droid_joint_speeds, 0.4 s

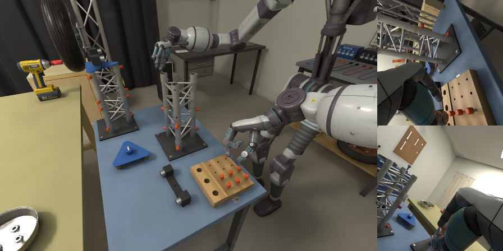R joints 5 47 14 99 108 -55 -63, 599 -443 973, 41 41 -82, 58 58 57, 12, tips 21 36 154, 23 81 155, 9 55 93. L joints 58 60 -95 129 -11 -57 31, 484 174 820, 52 34 -78, -52 85 2, 11, tips 21 -35 153, 23 -80 154, 9 -54 93. Torso joints 545. Base. Camera 797 528 1283, -29 -75 -60, -93 36 -1

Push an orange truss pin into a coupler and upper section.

[0.00, 0.00, 0.00, 0.00, 0.00, 0.00, 0.00, 0.91, 0.000, 0.000, 0.000, 0.000, 0.000, 0.000, 0.000, 0.000, 0.000, -0.31, -0.06, -0.01, -0.10, -0.58, -0.22, 0.24, 0.90, 0.000, 0.000, 0.000, 0.000, 0.000, 0.000, 0.000, 0.000, 0.000, 0.000, 0.000, 0.000, 0.000]
